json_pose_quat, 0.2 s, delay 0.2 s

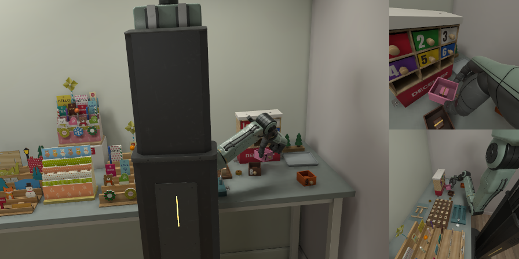R 402 -377 88, 37 24 -90, 55 -84 0, 32, tips 19 21 148, 19 91 150, 8 53 77, -14 50 68. Base. Camera -1219 -98 781, 94 3 -33, 1 -100 -5
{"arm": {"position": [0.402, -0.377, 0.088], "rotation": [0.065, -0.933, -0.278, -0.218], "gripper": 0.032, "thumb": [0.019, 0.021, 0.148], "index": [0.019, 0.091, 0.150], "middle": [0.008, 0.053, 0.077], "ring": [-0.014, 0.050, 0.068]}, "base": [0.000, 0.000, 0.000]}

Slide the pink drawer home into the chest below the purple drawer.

{"arm": {"position": [0.400, -0.339, 0.106], "rotation": [0.038, -0.962, -0.147, -0.226], "gripper": 0.017, "thumb": [0.020, 0.034, 0.147], "index": [0.021, 0.077, 0.148], "ring": [-0.014, 0.052, 0.067]}}
